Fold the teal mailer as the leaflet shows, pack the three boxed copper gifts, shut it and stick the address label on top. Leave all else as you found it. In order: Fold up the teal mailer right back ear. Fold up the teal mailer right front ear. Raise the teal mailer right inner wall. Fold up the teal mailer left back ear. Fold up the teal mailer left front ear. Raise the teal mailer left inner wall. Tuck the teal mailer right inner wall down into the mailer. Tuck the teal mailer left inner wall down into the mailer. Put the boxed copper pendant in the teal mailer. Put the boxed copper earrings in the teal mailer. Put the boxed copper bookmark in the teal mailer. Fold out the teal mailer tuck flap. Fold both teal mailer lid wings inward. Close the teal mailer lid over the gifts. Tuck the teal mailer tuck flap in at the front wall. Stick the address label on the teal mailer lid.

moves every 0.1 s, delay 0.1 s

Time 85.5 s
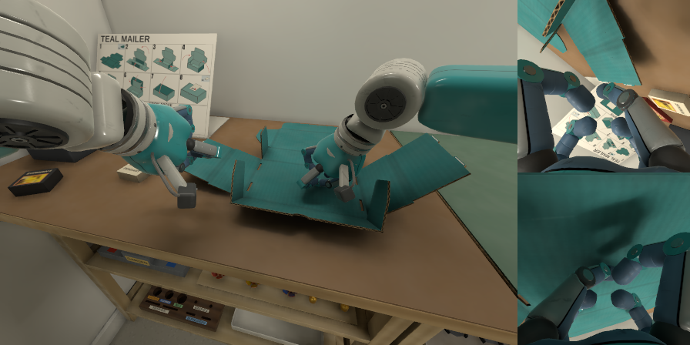C535 R530566332479592533450461577000t500511616i519500591m500520591r481500591e595509267 L470544323515569571485573433005t500500623i519500591m500481591r480500591e392523283 E513534

L495504502
hold
hold
L496517505495501501500
L491533510491502502500
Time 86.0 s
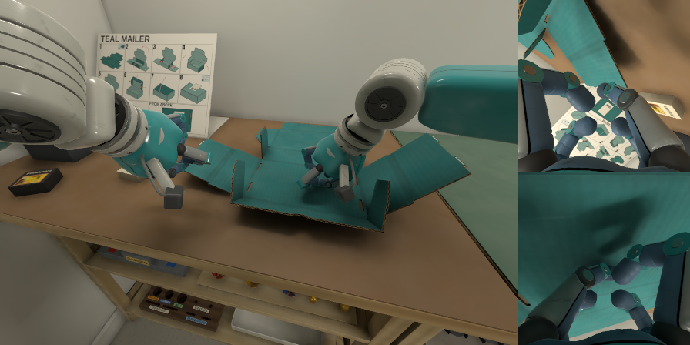C535 R530566332479592533450461577000t500511616i519500591m500520591r481500591e595509267 L468546323515571569485570431006t500500623i519500591m500481591r480500591e390523281 E513534

L490535513491503502500
L493529516492503502500
L500517521494502502500e503494509
L505502524
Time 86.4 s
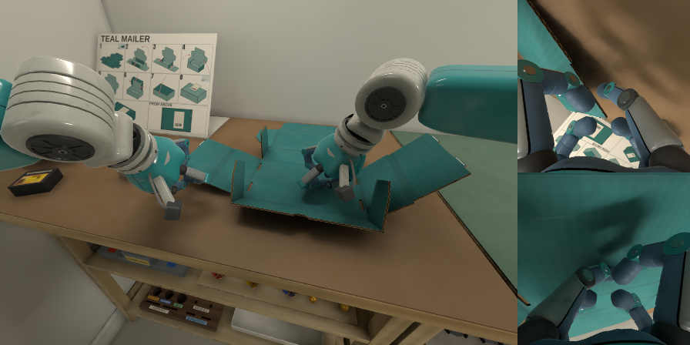C535 R530566332479592533450461577000t500511616i519500591m500520591r481500591e595509267 L465560329514580558480560423006t500500623i519500591m500481591r480500591e388521281 E513534

L509481517500500500500
L512465506502500499500
L518460499
L525462497502500500500r500500501
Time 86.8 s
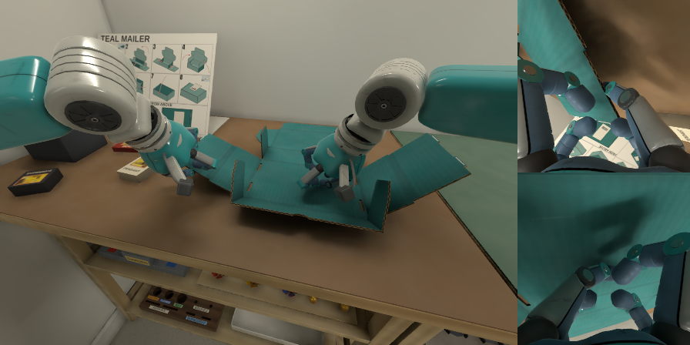C535 R530566332479592533450461578000t500511616i519500591m500520591r481500591e595509267 L469550334515579559480561423007t500502624i519500591m500481591r481500590e393518288 E513534

L531468496r500500502
L536472494e537496522
L540478493t500495498e541496520
L540483493r495500504
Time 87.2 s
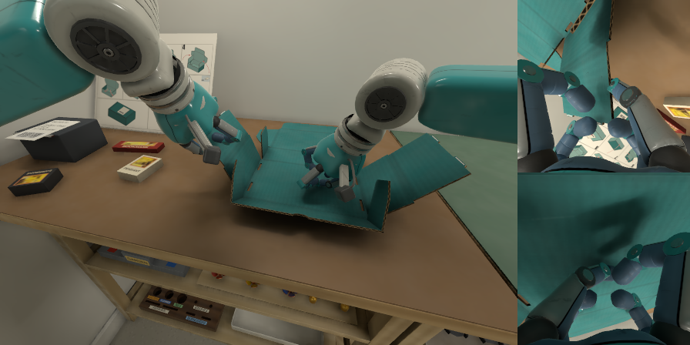C535 R530566332479592533450461578000t500511616i519500591m500520591r481500591e595509267 L483538331515579560479562424010t500505625i519500591m500481591r483500589e409517297 E513534

L525491495t500494497r498500501
L508497497t500494497
L498498492
L496497484
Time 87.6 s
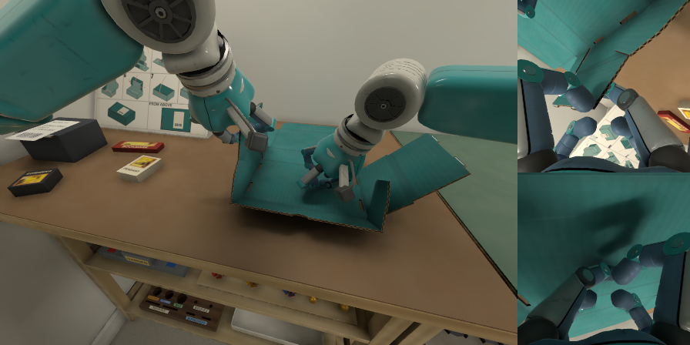C535 R530566332479592533450461578000t500511616i519500591m500520591r481500591e595509266 L491535327515579560480562424003t500497622i519500591m500481591r480500591e416517298 E513534

L495496479t500499500
L495494479
L499490491499505504500t500502501
L503487504498511508500t500503501e501477516
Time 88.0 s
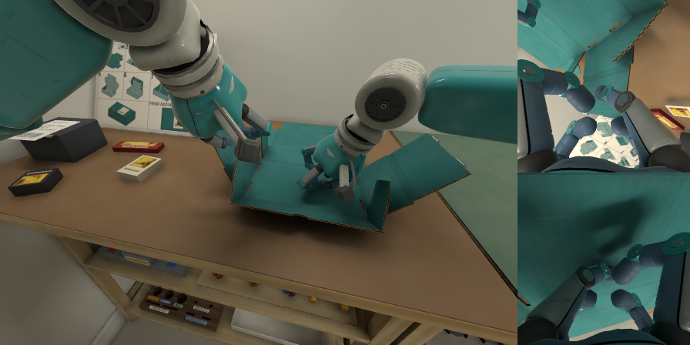C535 R530566332479592533450461578000t500511616i519500591m500520591r481500591e595509267 L489533319515579560479561424002t500496622i519500591m500481591r480500591e416518298 E513534

L505486511497513510500t500503501e500465522
Rt500455517 L505486512497513510500t500502501e500463520
L506486512497513510500e501464517
L506486512498513510500e502464515
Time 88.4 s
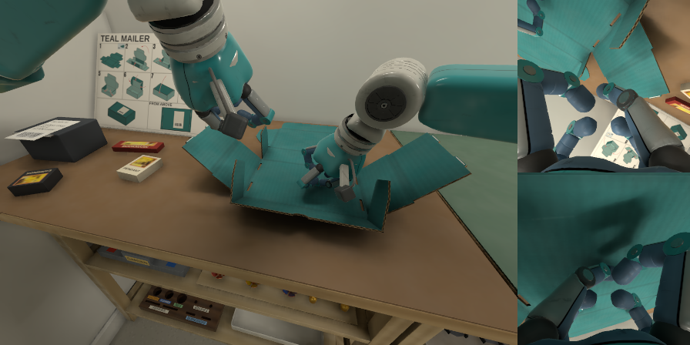C535 R530566332479592533450461578000t500512616i519500591m500520591r481500591e595509266 L491526323514583554456554429005t500500623i519500591m500481591r480500591e416502307 E513534

Rt500453517 L505486512498514510500e502465513
L505487511497513509500e503473509
Rt500454517 L503491507498507505500
hold
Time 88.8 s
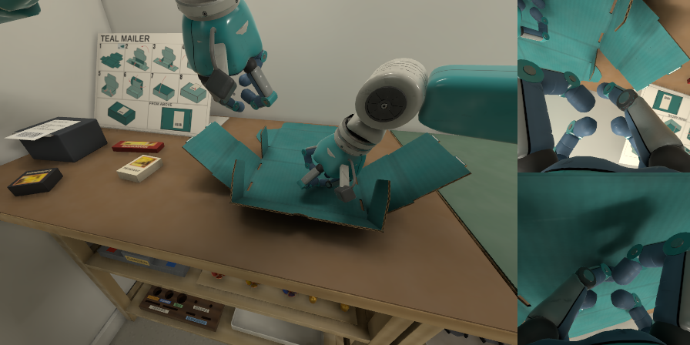C535 R530566332479592533450461578000t500512616i519500591m500520591r481500591e595509266 L494521327512586549436544437006t500500623i519500591m500481591r480500591e418490311 E513534

hold
L500500502500500500500
hold
Lt500501500
L500500501t500511504i503500510m500497510r497500509
Lt500534508i517500526m500483526r483500526
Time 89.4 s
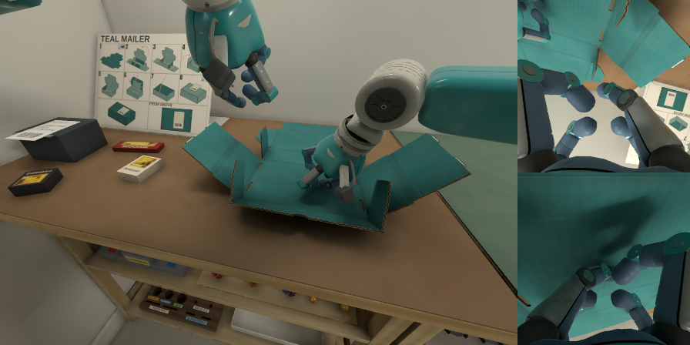C535 R530566332479592533450461578000t500512616i519500591m500520591r481500591e595510266 L494521327512586549435544438006t500501623i519500591m500481591r480500591e418490311 E513534

Lt500552505i539500532m500461532r461500532
Lt500555498i547500522m500452522r452500522
Lt500543493i535500509m500465509r465500509
Lt500524493i521500499m500479499r479500499
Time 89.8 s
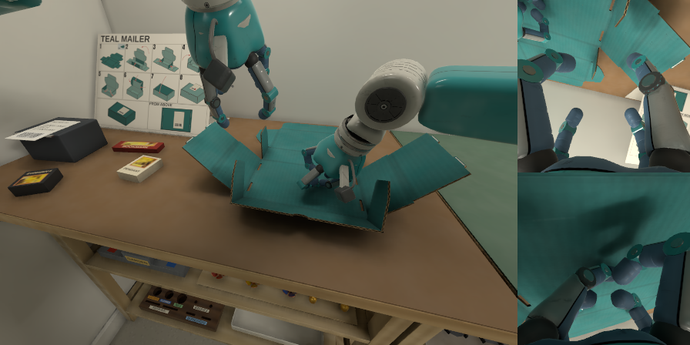C535 R530566332479592533450461578000t500512616i519500591m500520591r481500591e595510266 L494521327512586549435544438102t500556629i559500625m500441625r440500625e418490311 E513534

Lt500511496
Li504500499m500496499
L500500502500501501500t500497500i496500500m500504500r504500500
L501502506500507503500t500488500i488500500m500512500r512500500
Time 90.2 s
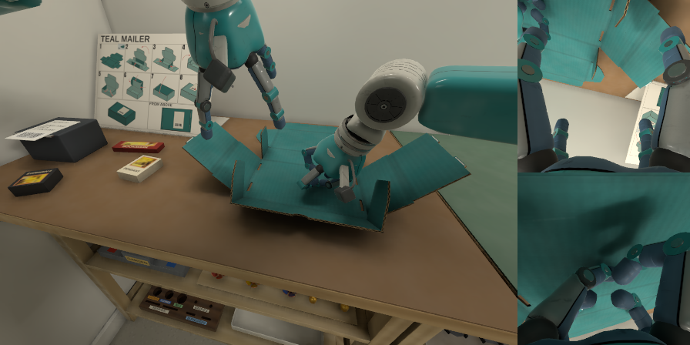C535 R530566332479592533450461578000t500512616i519500591m500520591r481500591e595510266 L494521327512586549435544438126t500572624i572500623m500428623r428500623e418490311 E513534

L502503510500513506500i488500500
L502503512500516507500t500490499i490500499m500510499r510500499
L503503512500517508500t500494499i489500499m500511499r510500499
L503503512500517508500t500495500i489500500m500511500r511500500
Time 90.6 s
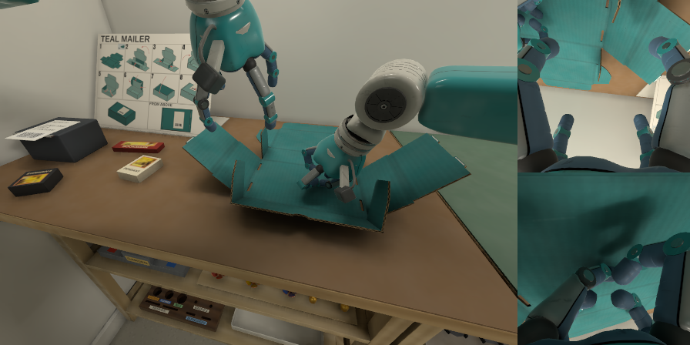C535 R530566332479592533450461578000t500512616i519500591m500520591r481500591e595509266 L494522331514587547421538452104t500559624i558500623m500442623r441500623e416488311 E513534

L502503512500517507500t500495500i488500500m500512500r512500500
L502503512500517507500t500494500i487500500m500513500r513500500
L502503512500516508500t500492500i488500500m500512500r512500500
L503503512500516508500t500492500i488500500m500512500r512500500
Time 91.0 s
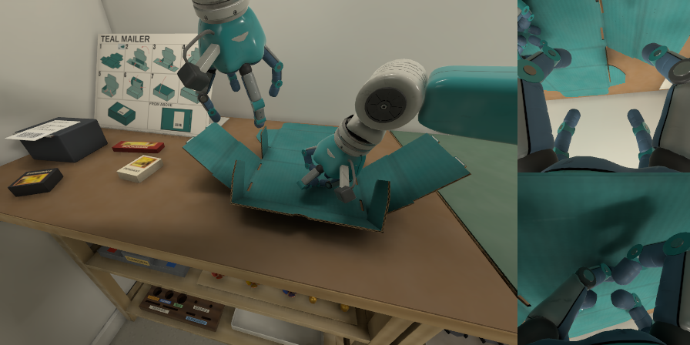C535 R530566332479592533450461578000t500512616i519500591m500520591r481500591e595510266 L496523336515589543407528475083t500552623i544500623m500456623r455500623e416485312 E513534

L502503511500517507500t500491500i488500500m500512500r512500500
L502502512500517507500t500491500i488500500m500512500r512500500
L502503512500516507500t500489500i489500500m500511500r512500500
L503504511500516508500t500488500i495500500m500505500r505500500
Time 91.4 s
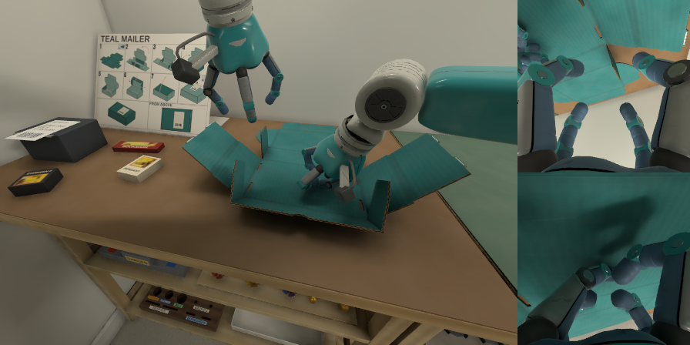C535 R530566332479592533450461578000t500512616i519500591m500520591r481500591e595509266 L496525340515590540401517499059t500542624i531500623m500469623r469500623e417482312 E513534

L503503511501517508500t500488500i495500500m500505500r505500500
L503502512501517507500t500495499i498500499m500502499
L502503512500517507500t500493498i487500496m500514496r514500496
L502503511500516507500t500496500i499500500m500501500r501500500
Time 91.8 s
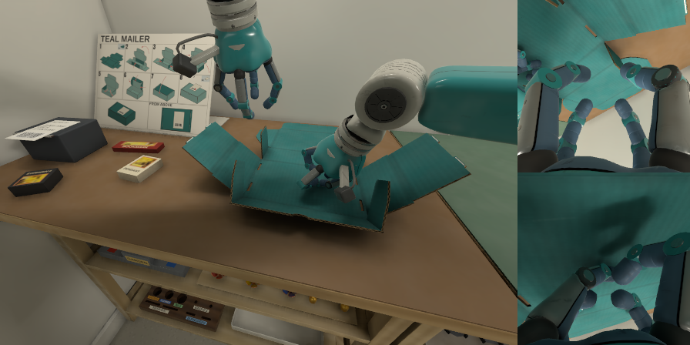C535 R530566332479592533450461578000t500512616i519500591m500520591r481500591e595510266 L498526345515592537403505525042t500530623i525500623m500475623r475500623e419480313 E513534

L503503511500516508500t500494498i493500498m500507498r508500497
L503503512500517508500t500486495i484500492m500516492r516500492
L503503512500517507500t500499500i501500500m500499500r499500500
L502503512500517507500t500503502i508500503m500492503r491500503
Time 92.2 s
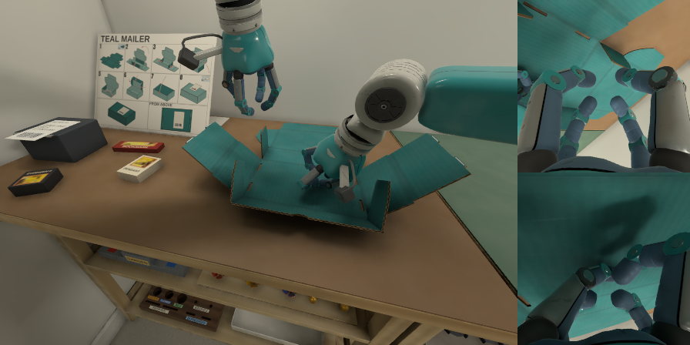C535 R530566332479592533450461578000t500512616i519500591m500520591r481500591e595509266 L499528349513593534413494548019t500519620i513500618m500487618r487500618e423479313 E513534

L502504512500516508500r487500505
L503504512500516508500
L503504512501517507500
L503506513501517507500
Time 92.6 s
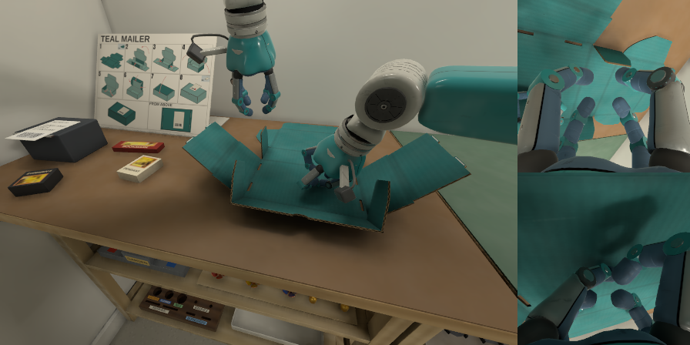C535 R530566332479592533450461578000t500512616i519500591m500520591r481500591e595509266 L500529354510594532428485568035t500525623i524500623m500476623r476500623e427477314 E513534

L504510516500516507500
L505520521500513506500
L506527524500509504500
L504519516500504502500
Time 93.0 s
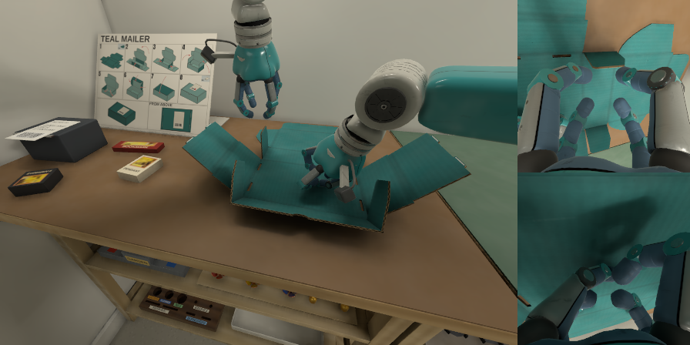C535 R530566332479592533450461578000t500512616i519500591m500520591r481500591e595510266 L502536362508595530447478582036t500525623i524500623m500476623r476500623e434481314 E513534

L501506506
hold
hold
L502510506t500497500i497500500m500502500r503500500
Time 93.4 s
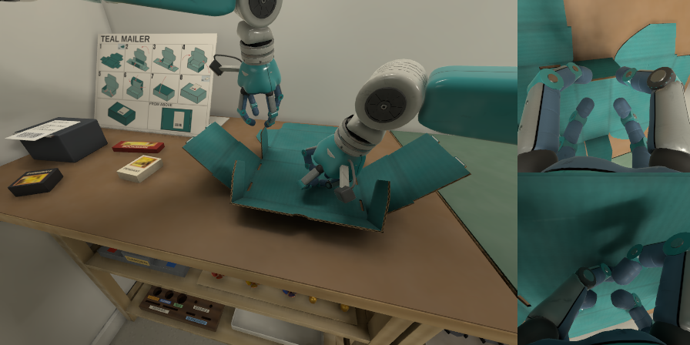C535 R530566332479592533450461578000t500512616i519500591m500520591r481500591e595510266 L502539364507595530448478583036t500525623i524500623m500476623r476500623e436481313 E513534

L503520510t500494498i492500497m500508497r508500497
L503524510500501500500t500498500i498500500m500502500r502500500
L502523509t500494498i491500497m500509497r509500497
L501518506t500488495i482500492m500518492r517500492
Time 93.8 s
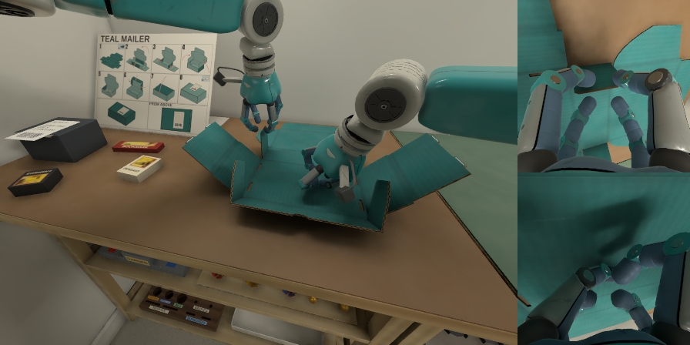C535 R530566332479592533450461578000t500512616i519500591m500520591r481500591e595509266 L503547368507595530449478583028t500521622i520500622m500480622r480500622e440487312 E513534

L501510504t500499500i498500500m500502500r502500500
L501505503t500505502i508500503m500493503r493500503
Lt500508504i513500506m500487506r487500506
L500500501i508500503m500492503r492500503
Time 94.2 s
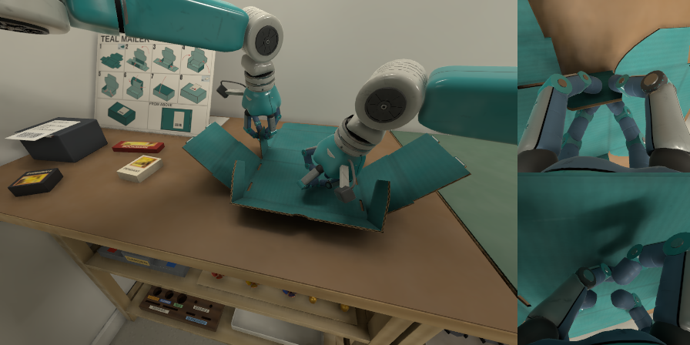C535 R530566332479592533450461578000t500512616i519500591m500520591r481500591e595509266 L503552369507595530449478583026t500520622i519500622m500481622r481500622e442488311 E513534

Li503500501r497500501
Lt500496500i495500500m500505500r504500500
Lt500495500r505500500
Lt500495500i494500500m500506500r505500500
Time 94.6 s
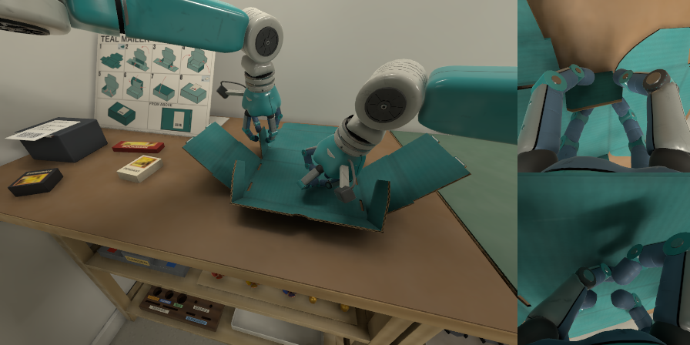C535 R530566332479592533450461578000t500512616i519500591m500520591r481500591e595509266 L503552369507595530449478583026t500520623i520500624m500480624r480500623e442488311 E513534

Lt500495500i494500500m500506500r505500500
Lt500495500i494500500m500506500r505500500
Lt500495500i494500500m500506500r505500500
Lt500495500i493500500m500507500r506500500
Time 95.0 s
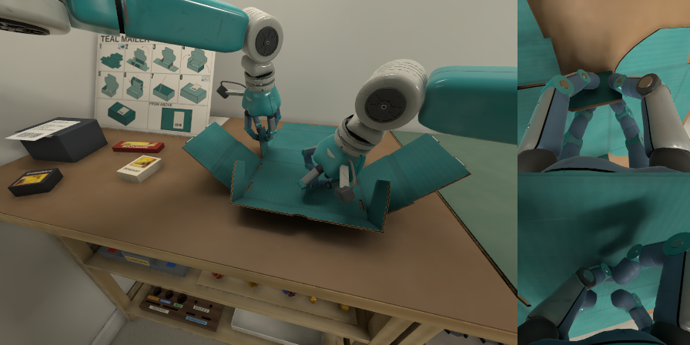C535 R530566332479592533450461578000t500512616i519500591m500520591r481500591e595509266 L503552369507595530449478583013t500514623i513500624m500487624r486500623e442488311 E513534

Lt500495500i493500499m500507499r506500500
Lt500495500i493500499m500505499r506500500
Lt500500499i498500499m500501499r506500500
Lt500496498i493500497m500508497r505500497
